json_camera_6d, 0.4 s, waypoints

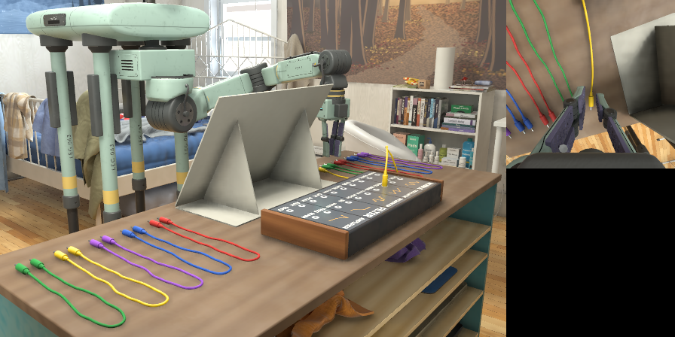R 221 -52 1425, -1 97 24, -87 11 -48, 18. Base. Camera 368, 0 -97 -24
{"arm": {"position": [0.221, -0.052, 1.425], "rotation": [0.497, 0.211, -0.842, -0.868, 0.113, -0.484], "gripper": 0.018}, "base": [0.000, 0.000, 0.000]}

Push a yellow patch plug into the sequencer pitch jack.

{"arm": {"position": [0.210, -0.013, 1.451], "rotation": [0.507, 0.210, -0.836, -0.862, 0.128, -0.491], "gripper": 0.018}, "base": [0.000, 0.000, 0.000]}
